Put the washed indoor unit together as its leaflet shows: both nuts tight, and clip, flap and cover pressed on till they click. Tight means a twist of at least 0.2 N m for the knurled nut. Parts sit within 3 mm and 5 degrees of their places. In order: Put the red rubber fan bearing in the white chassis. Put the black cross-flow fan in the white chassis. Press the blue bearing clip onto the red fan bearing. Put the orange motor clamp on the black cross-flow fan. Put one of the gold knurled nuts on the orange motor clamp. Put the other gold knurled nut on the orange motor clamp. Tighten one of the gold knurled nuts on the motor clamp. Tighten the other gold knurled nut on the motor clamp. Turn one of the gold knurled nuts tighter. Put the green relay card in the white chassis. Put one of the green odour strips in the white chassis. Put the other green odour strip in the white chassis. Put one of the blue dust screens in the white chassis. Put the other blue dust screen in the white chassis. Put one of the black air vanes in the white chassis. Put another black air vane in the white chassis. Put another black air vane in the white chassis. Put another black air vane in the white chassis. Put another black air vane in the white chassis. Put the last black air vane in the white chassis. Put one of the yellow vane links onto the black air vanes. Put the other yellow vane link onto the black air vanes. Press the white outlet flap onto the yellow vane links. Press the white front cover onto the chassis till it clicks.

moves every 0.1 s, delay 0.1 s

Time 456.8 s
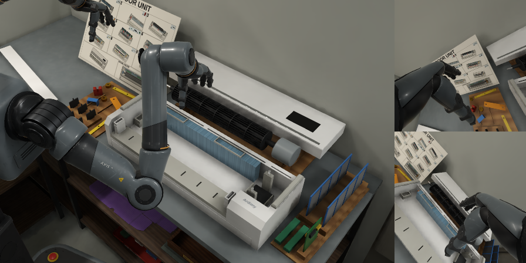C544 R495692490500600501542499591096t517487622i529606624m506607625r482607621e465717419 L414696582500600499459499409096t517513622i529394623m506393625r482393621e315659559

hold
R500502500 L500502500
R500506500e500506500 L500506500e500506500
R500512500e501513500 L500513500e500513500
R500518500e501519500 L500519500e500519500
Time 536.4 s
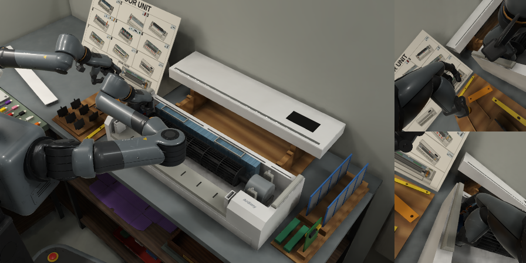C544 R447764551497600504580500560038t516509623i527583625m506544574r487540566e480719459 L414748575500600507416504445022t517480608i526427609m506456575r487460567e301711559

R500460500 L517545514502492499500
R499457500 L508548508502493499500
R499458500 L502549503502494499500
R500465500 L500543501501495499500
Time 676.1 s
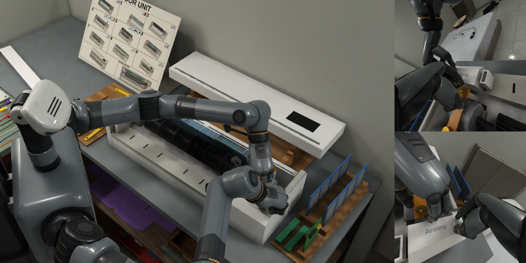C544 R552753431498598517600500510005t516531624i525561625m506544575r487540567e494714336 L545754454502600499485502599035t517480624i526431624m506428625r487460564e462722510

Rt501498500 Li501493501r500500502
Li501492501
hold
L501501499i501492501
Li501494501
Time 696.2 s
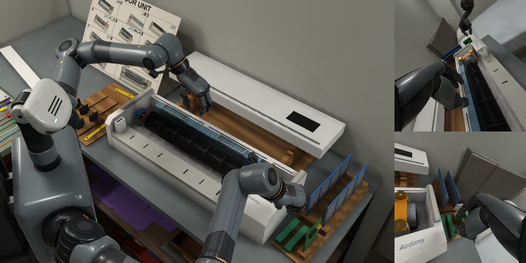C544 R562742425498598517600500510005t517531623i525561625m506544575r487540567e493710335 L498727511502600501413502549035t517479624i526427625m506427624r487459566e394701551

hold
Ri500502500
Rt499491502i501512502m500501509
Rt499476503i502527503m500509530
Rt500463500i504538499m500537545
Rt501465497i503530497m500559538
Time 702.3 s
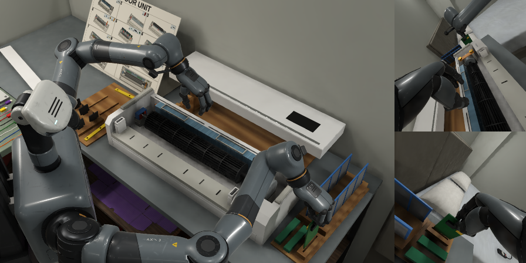C544 R585749420507599492576489436000t517538623i524553625m506552624r487540563e505713368 L498727511502600501413502549035t517479624i526427625m506427624r487459566e394700550

Rr500500497
hold
Rr500501497
hold
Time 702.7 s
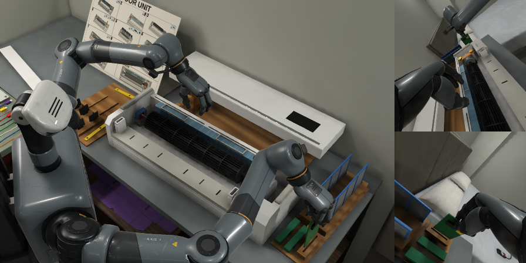C544 R585749420507599492576489436000t517538623i524553625m506553624r487540559e505713368 L498727511502600501413502549035t517479624i526427625m506427624r487459566e394700550

hold
R500487500499495500500r500501499
R499474501499490500500
R498464503500487500500e498483488
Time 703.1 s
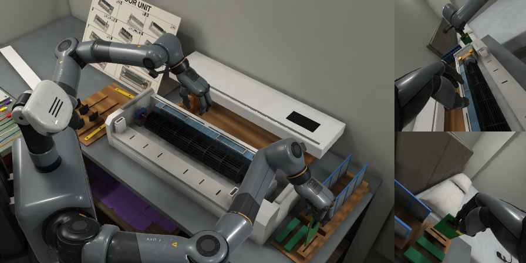C544 R585745420508599491579488440000t517538623i524553625m506553624r487542557e505712368 L498727511502600501413501549035t517479624i526427625m506427624r487459566e394700550

R498461506500484501500e498480491
R497464510499482501500e498482494
R496470514499482501500
R495476518500483501500
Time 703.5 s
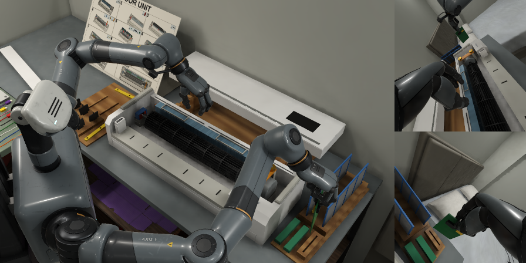C544 R584729424509599492592489462000t517538623i524553625m506553624r487542557e504704364 L498727511502600501413502549035t517479624i526427625m506427624r487459566e394700550

R494481521500483501500
R492487525499482500500
R492491528499482500500
R492494529500482501500
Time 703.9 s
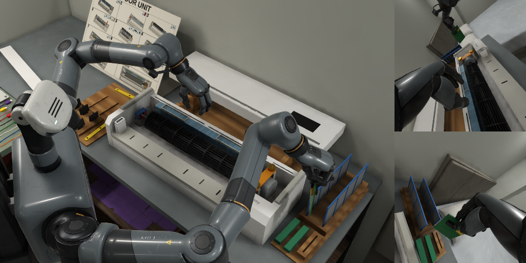C544 R581722434510599493599489488000t517538623i524553625m506553624r487542557e504701365 L498727511502600501413502549035t517479624i526427625m506427624r487459566e394700550

R492494529500483501500
R492494529500483501500
R492493529500482501500e500495509
R491494529499482500500
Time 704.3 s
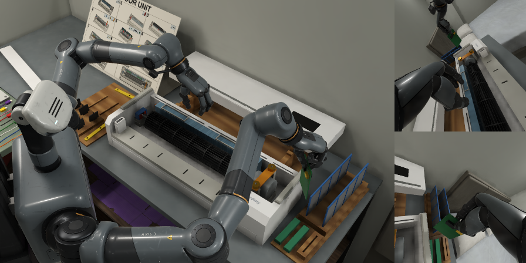C544 R577719447510599495598491515000t517538623i524553625m506553624r487542557e504701369 L498727511502600501413502549035t517479624i526427625m506427624r487459566e394700550

R491494528499482500500
R491494529500482501500
R492494529500483501500
R492494529500483501500
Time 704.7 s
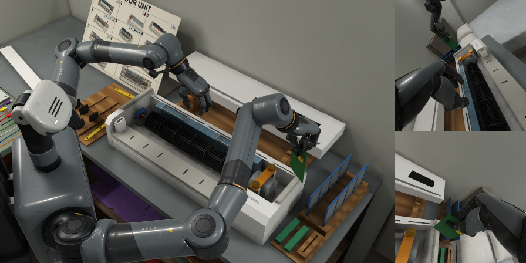C544 R574717460510599497591492541000t517538623i524553625m506553624r487542557e505699374 L498727511502600501413502549035t517479624i526427625m506427624r487459566e394700550

R492494529500482500500
R492494528499482500500
R492498526499483501500
R494511520500483501500
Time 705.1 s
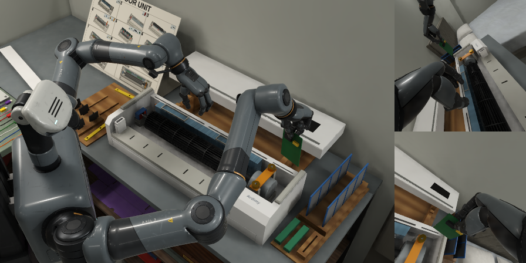C544 R570715473510599498576494564000t517538623i524553625m506553624r487542557e504698383 L498727511502600501413501549035t517479624i526427625m506427624r487459566e394700550

R497525512500483500500e502511501
R499532505500486500500e503515496
R500531500500490501500e502515493
R500520499
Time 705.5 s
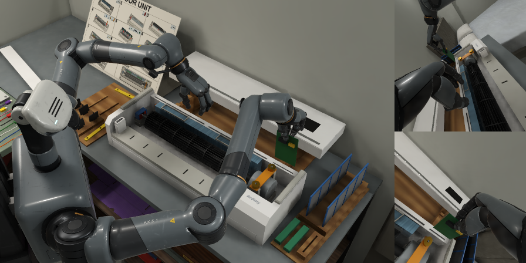C544 R569725478510600499560495580000t517538623i524553625m506553624r487542557e504703385 L498727511502600501413502549035t517479624i526427625m506427624r487459566e394700550

R499507500
R499501500500500500500
hold
R500499500
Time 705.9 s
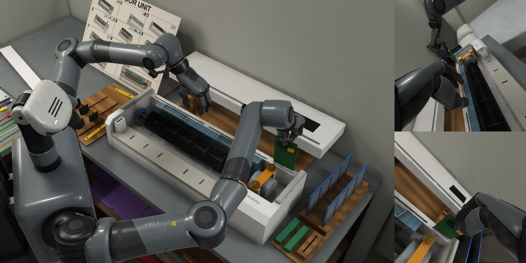C544 R569729477509600499558495582000t517538623i524553625m506553624r487542557e505705384 L498727511502600501413502549035t517479624i526427625m506427624r487459566e394700550

R500499500
hold
hold
R500501500i499491496m500495498r500501499
R501502500
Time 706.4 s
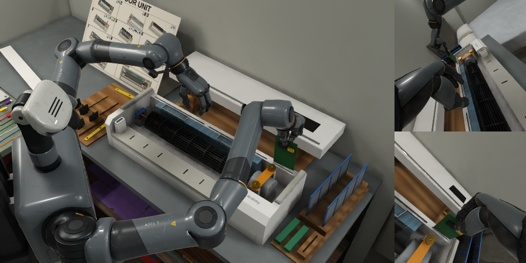C544 R569729477509600499558495582000t517538623i524553625m506553624r487542557e505705384 L498727511502600501413502549035t517479624i526427625m506427624r487459566e394700550

R501503500
R500503500
R500502501
R500502501
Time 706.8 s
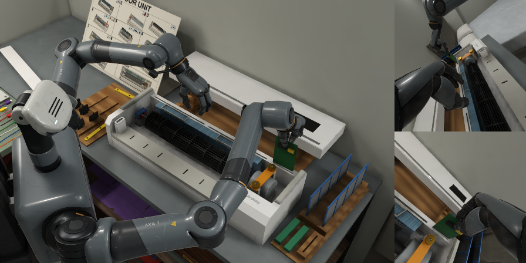C544 R569730478509600499558495582000t517538623i524553624m506553624r486543556e505706384 L498727511502600501413502549035t517479624i526427625m506427624r487459566e394700550

R500502501
R500502500
R499502501
R498501501
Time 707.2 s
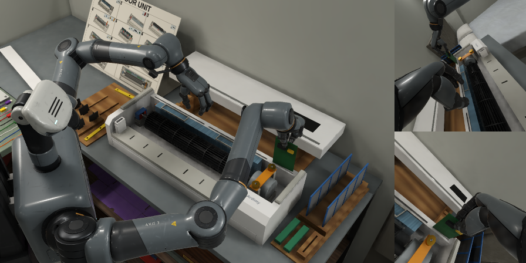C544 R569731478509600499558495582000t517538623i524553624m506553624r486543556e505706384 L498727511502600501413502549035t517479624i526427625m506427624r487459566e394700550

R497503499502501499500
R499504496503502499500
R502506494504501502500
R506507494505500505500
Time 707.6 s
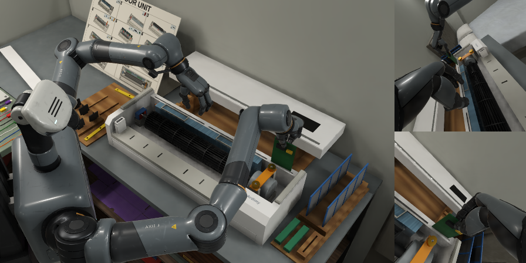C544 R569732478510599502559492581000t517538623i524553624m506553624r486543556e505707382 L498727511502600501413502549035t517479624i526427625m506427624r487459566e394700550

R506507495
hold
hold
hold
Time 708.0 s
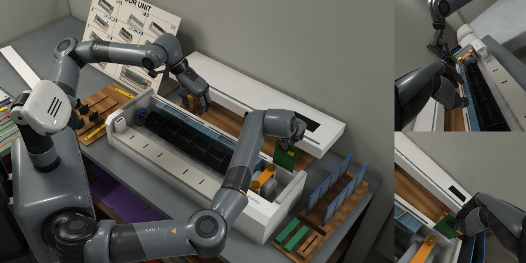C544 R570732476506600507559491580000t517538623i524553624m506553624r486543556e505709380 L498727511502600501413502549035t517479624i526427625m506427624r487459566e394700550

R501503500
R502499500
R502496500500500501500
R500493499
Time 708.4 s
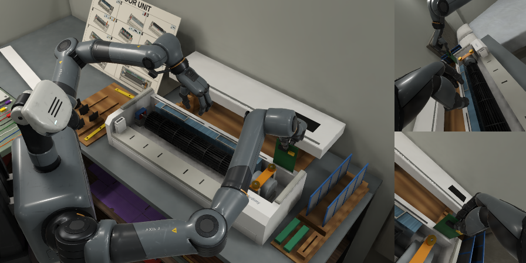C544 R570732476506600506559492580000t517538623i524553624m506553624r486543556e505708381 L498727511502600501413502549035t517479624i526427625m506427624r487459566e394700550

R499493499
R499495499
R500498500
hold
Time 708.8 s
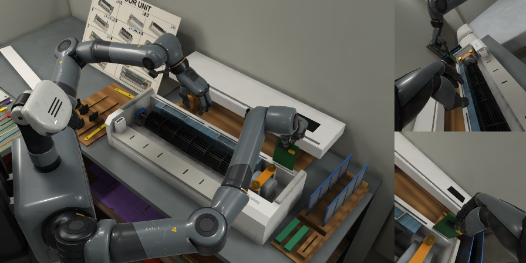C544 R570729476505600507559491580000t517538623i524553624m506553624r486543556e505707381 L498727511502600501413502549035t517479624i526427625m506427624r487459566e394700550

hold
hold
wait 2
R499500501498501498500
R497501502496502497500
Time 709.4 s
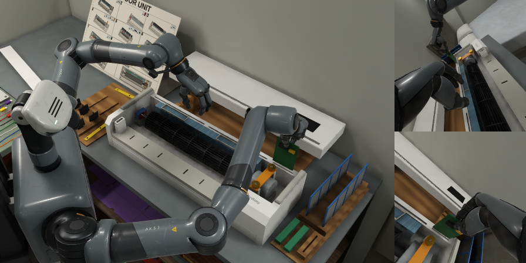C544 R570729476506600506559492580000t517538623i524553624m506553624r486543556e505707381 L498727511502600501413502549035t517479624i526427625m506427624r487459566e394700550

R496501503496502496500
R497500503496502496500
hold
R499500500499501499500
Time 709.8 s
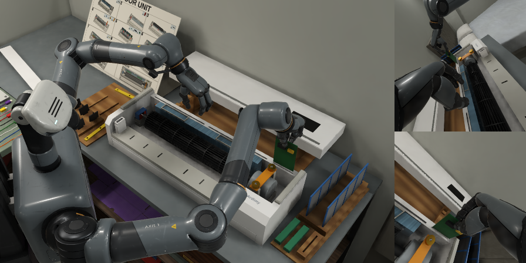C544 R569730477511599500561493579000t517538623i524553624m506553624r486543556e505706382 L498727511502600501413502549035t517479624i526427625m506427624r487459566e394700550

hold
hold
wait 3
R501501500
R501502499
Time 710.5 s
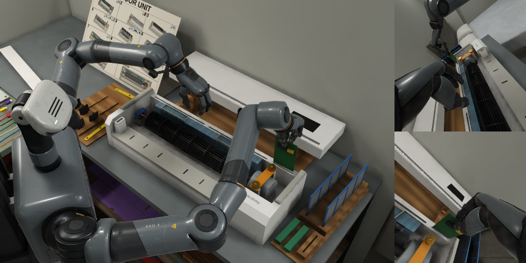C544 R569730477512599499562493578000t517538623i524553624m506553624r486543556e505706382 L498727511502600501413502549035t517479624i526427625m506427624r487459566e394700550

R500503500
R500502500
R501502501
R501502501
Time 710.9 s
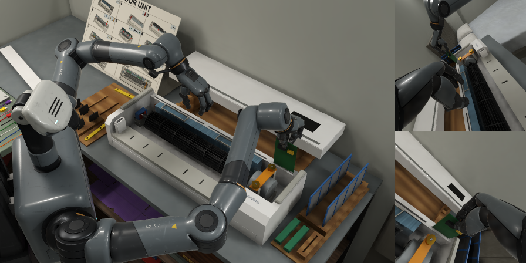C544 R569731477512599499562493578000t517538623i524553624m506553624r486543556e505707382 L498727511502600501413502549035t517479624i526427625m506427624r487459566e394700550

R498502502
R497501502
R498501501
R499503499
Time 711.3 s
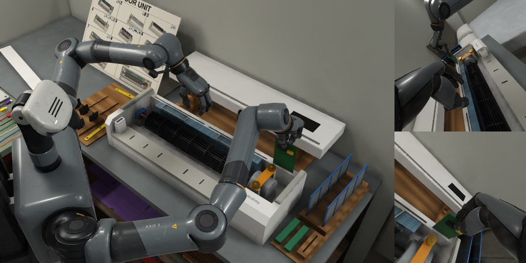C544 R569732478512599499562493578000t517538623i524553624m506553624r486543556e505707383 L498727511502600501413502549035t517479624i526427625m506427624r487459566e394700550

R502504497502499502500
R505504495504499504500
R505502496503500503500
R502501498
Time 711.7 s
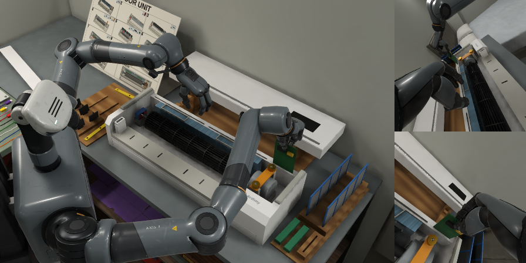C544 R570734477509600502561493579000t517538623i524553624m506553624r486543556e505709381 L498727511502600501413502549035t517479624i526427625m506427624r487459566e394700550

hold
hold
hold
hold
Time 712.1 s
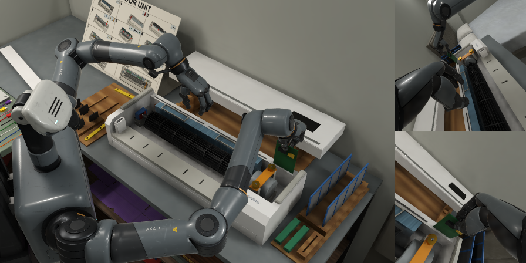C544 R570734476508600503561493579000t517538623i524553624m506553624r486543556e505709381 L498727511502600501413502549035t517479624i526427625m506427624r487459566e394700550

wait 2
R500510500e500502497
R500521500e501507496
R500528500e500513496
R500530500501500501500e501512497
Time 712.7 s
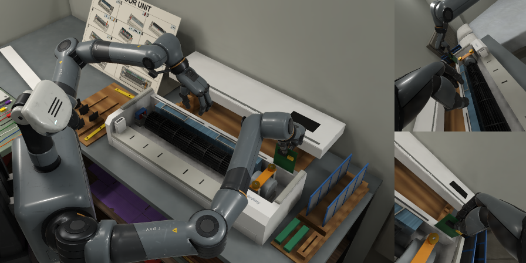C544 R570738476508600503561493579000t517538623i524553624m506553624r486543556e505710380 L498727511502600501413502549035t517479624i526427625m506427624r487459566e394700550

R500527500e500511497
R500520500500500500500e500509499
R499511500e500506500
R499504500
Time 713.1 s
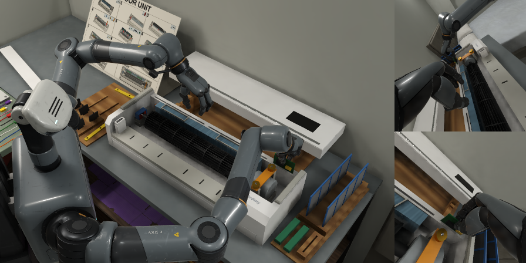C544 R570750476507600503562493578000t517538623i524553624m506553624r486543556e505715379 L498727511502600501413502549035t517479624i526427625m506427624r487459566e394700550

Rt503515494i499492497m500494496
hold
hold
Rt501507498i500496499m500497499
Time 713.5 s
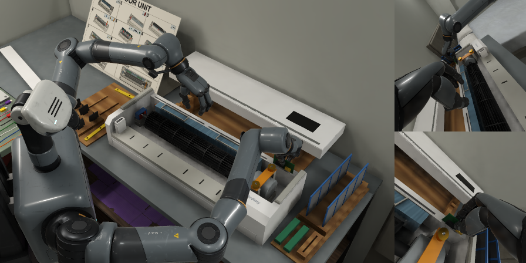C544 R570750476507600503562493578000t517539623i524553625m506553624r486543556e505716379 L498727511502600501413502549035t517479624i526427625m506427624r487459566e394700550

Rt500500501i500499500m500500501
Rt500499500i500501499m500501500
Rt500499500i500501500m500501500
Rt500498500i500502500m500502500
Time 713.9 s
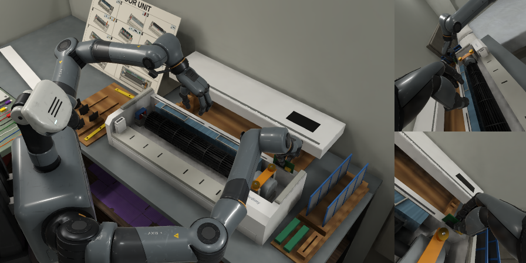C544 R570751476507600503562493578001t517537624i524554624m506554624r486543556e505716379 L498727511502600501413502549035t517479624i526427625m506427624r487459566e394700550

Rt500497500i500503500m500503500
Rt500491500i501509500m500510500r500498504
Rt500489499i501509500r500497506
Rt500493500r500498507
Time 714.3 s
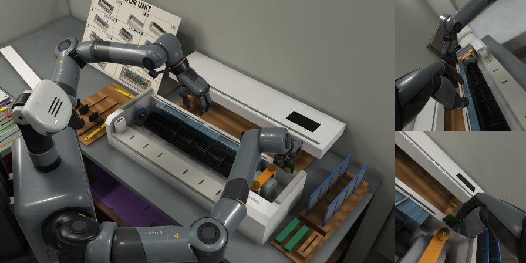C544 R570751477507600503562493579013t517531624i525560625m506560624r487542558e505716379 L498727511502600501413502549035t517479624i526427625m506427624r487459566e394700550

Rt500499500r500499506
Ri500501500r500500504
Rr500500503
hold
hold
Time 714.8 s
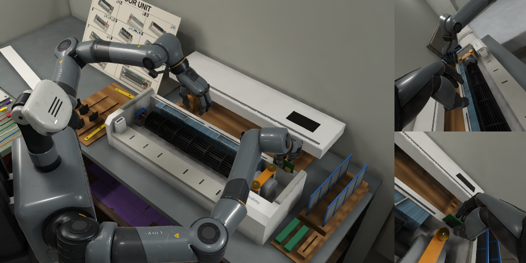C544 R570751477507600503562493579020t517528623i525565625m506565624r487540566e505716379 L498727511502600501413502549035t517479624i526427625m506427624r487459566e394700550

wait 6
R500495500
R500485500
R500474500
R500465500
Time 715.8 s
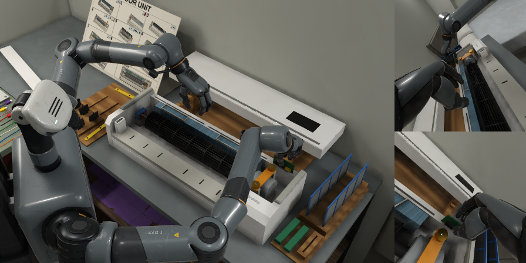C544 R570748477507600503562493578020t517528623i525565625m506565624r487540566e505715379 L498727511502600501413502549035t517479624i526427625m506427624r487459566e394700550

R500463500
R500469500
R500480500
R500490500
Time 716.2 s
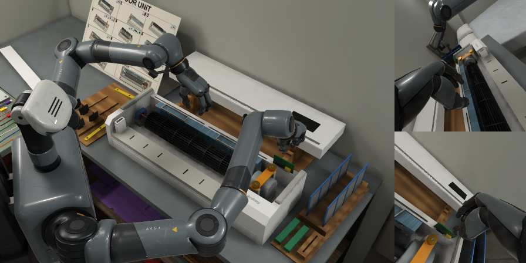C544 R570734476507600503562493578020t517528623i525565625m506565624r487540566e505708381 L498727511502600501413502549035t517479624i526427625m506427624r487459566e394700550

R500497499
hold
hold
hold
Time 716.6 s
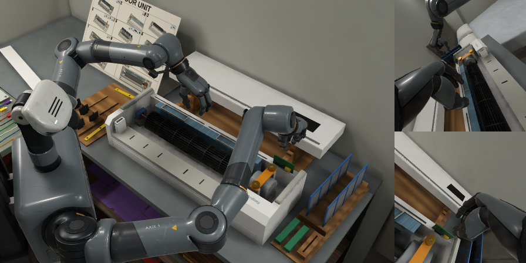C544 R570731476507600503562493579020t517528623i525565625m506565624r487540566e505707382 L498727511502600501413502549035t517479624i526427625m506427624r487459566e394700550

B500500503
B500500511
B500500524
R499500502 L499500501 B500500538
L498500502 B500500549
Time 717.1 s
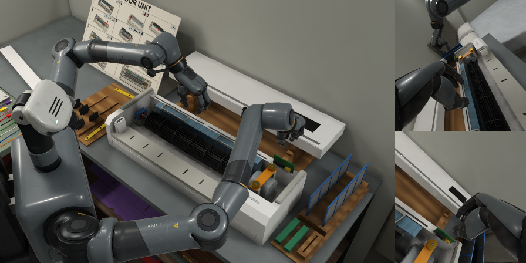C544 R569731481507600504559493580020t517528623i525565625m506565624r487540566e506707385 L495727514502600501411501546035t517479624i526427625m506427624r487459566e390700550

R498499503 B500500558
B500500565
L499499500 B500500571
L499499500500499500500 B500500574
